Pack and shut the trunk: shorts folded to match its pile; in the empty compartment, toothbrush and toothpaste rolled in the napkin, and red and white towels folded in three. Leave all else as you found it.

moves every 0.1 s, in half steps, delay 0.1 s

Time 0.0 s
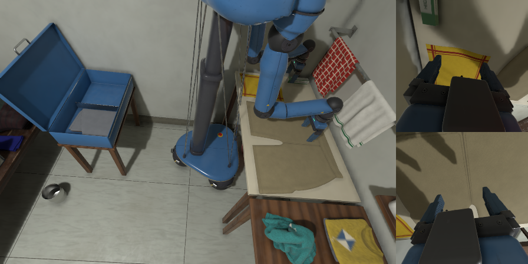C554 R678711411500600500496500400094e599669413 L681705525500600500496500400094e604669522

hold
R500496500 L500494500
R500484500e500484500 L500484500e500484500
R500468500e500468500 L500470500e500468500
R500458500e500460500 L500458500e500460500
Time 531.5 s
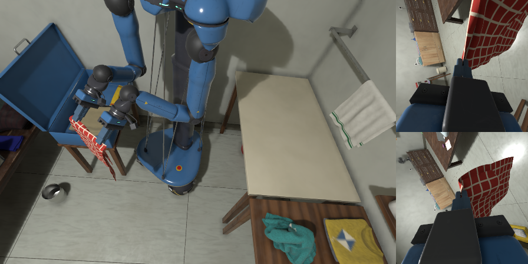C554 R385677385449562440540579547003e434682487 L417677358449562440540579547002e514683407

B501500486
B500500492
B500499495
B501496490
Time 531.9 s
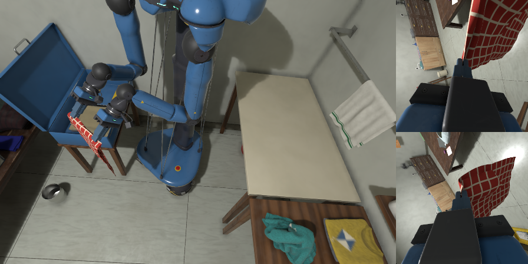C554 R383677388447562442541579546003e434682488 L414677360447562442541579546002e512683406

B502493479
B502490468
B502488459
B503485450
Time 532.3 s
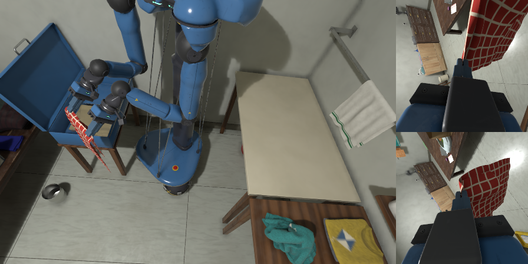C554 R373677400442562447545579542003e434682495 L401677369442562447546579542002e504683406

B503482442
B503480436
B503479431
B504478426
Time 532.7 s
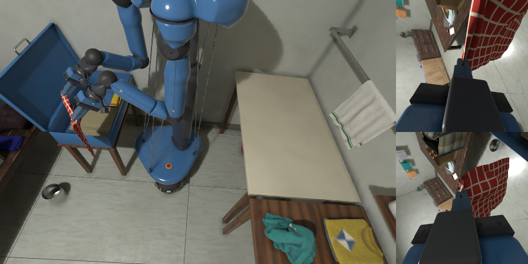C554 R357677428433562459553579533003e435682509 L379677392432562460553579532002e486683408

B504477424
B504476422
B503477424
B503477425
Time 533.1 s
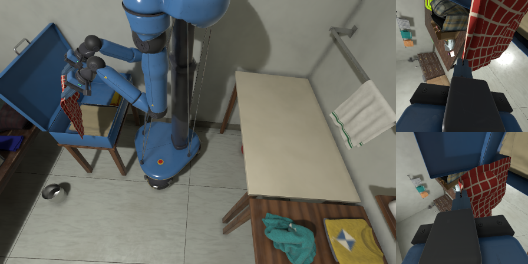C554 R346678460426562474558579521003e439682521 L359677421425562475558579520002e471683413

B504478429
B504480434
B503482440
B502484447
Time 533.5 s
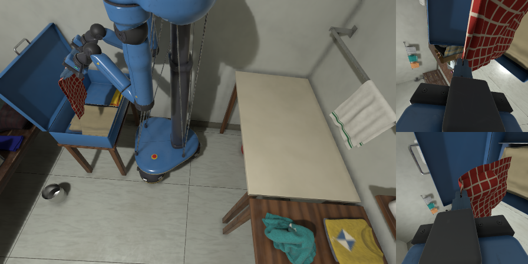C554 R342678499422562492562579506003e448682538 L346677458422562493561579506002e450683425

B502487456
B502490466
B502493476
B501496486
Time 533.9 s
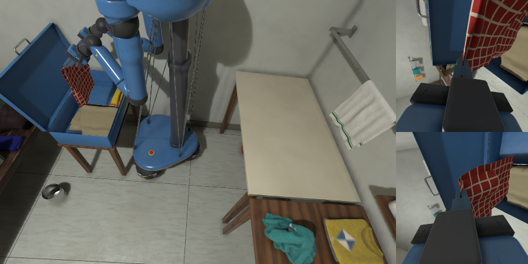C554 R344677516421562500562579500003e452682543 L343677475421562501562579499002e444683430

hold
hold
hold
hold
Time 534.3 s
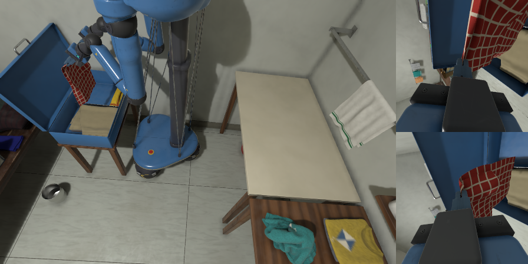C554 R344677518421562502562579499003e454682545 L343677477421562502562579498002e442683432

hold
hold
hold
hold
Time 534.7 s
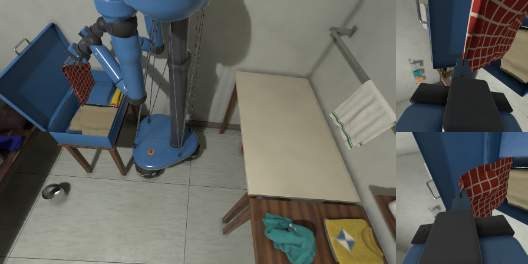C554 R344677518421562502562579499003e454682545 L343677477421562502562579498002e442683432

hold
hold
hold
hold
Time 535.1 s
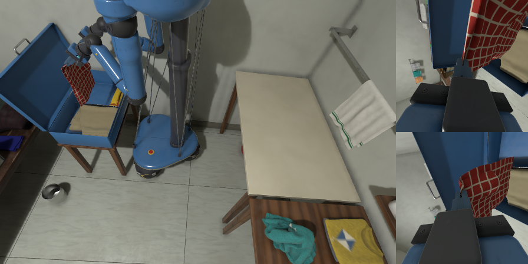C554 R344677518421562502562579499003e453682545 L343677477421562502562579498002e442683432

hold
hold
hold
hold
hold
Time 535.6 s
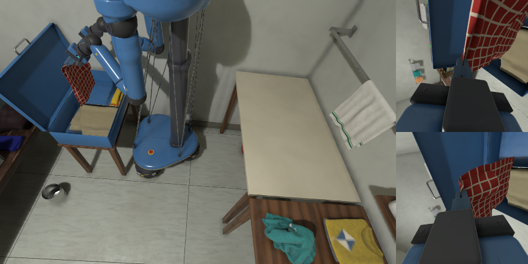C554 R344677518421562502562579499003e453682545 L343677477421562502562579498002e442683432

hold
hold
hold
hold
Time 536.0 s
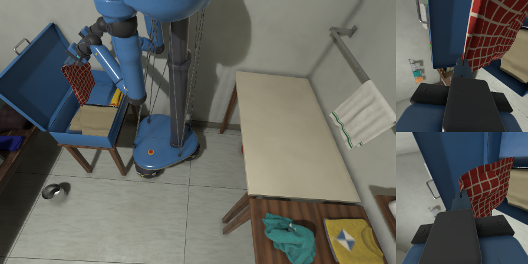C554 R344677518421562502562579499003e453682545 L343677477421562502562579498002e442683432

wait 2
R504506521500500496500 L502506521500500496500
R504514540499500489500 L504514540499500489500
R504516549498502487500 L504516549498500487500
R503514550499502489500 L503516550500502487500
